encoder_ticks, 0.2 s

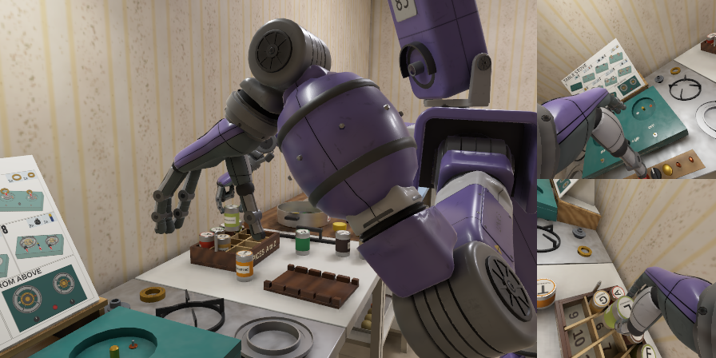R joints 122 40 -102 71 100 -47 -6, 662 -186 995, 0 0 -100, 83 56 0, 25, tips 15 19 124, 15 74 125, 7 45 63, -10 42 56. L joints 29 71 46 117 80 -106 13, 370 442 1146, 0 0 -100, -100 0 0, 96, tips 15 12 123, 21 -106 124, 4 -106 125, -13 -107 122. Torso joints 433. Base. Camera 124 882 1292, 36 -92 -17, -93 -36 -1
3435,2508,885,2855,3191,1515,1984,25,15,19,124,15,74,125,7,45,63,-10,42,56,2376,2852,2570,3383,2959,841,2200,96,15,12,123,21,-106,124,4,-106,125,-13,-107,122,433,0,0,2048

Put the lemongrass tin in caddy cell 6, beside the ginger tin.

3421,2507,886,2850,3188,1525,1979,10,16,37,121,17,58,122,7,44,63,-10,42,56,2376,2852,2569,3383,2959,842,2200,96,15,12,123,21,-106,124,4,-106,125,-13,-107,122,433,0,0,2048
